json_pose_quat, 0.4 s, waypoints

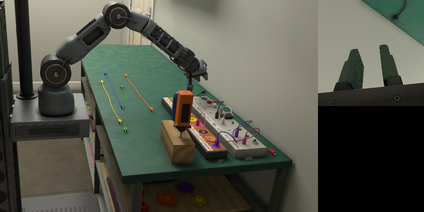R 713 82 125, 69 43 -59, -71 58 -40, 28. Base. Camera 41 -1372 576, 29 89 -36, 96 -28 8
{"arm": {"position": [0.713, 0.082, 0.125], "rotation": [0.455, -0.457, 0.764, 0.009], "gripper": 0.028}, "base": [0.000, 0.000, 0.000]}

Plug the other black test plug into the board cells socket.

{"arm": {"position": [0.763, 0.183, 0.047], "rotation": [0.469, -0.285, 0.820, 0.160]}}
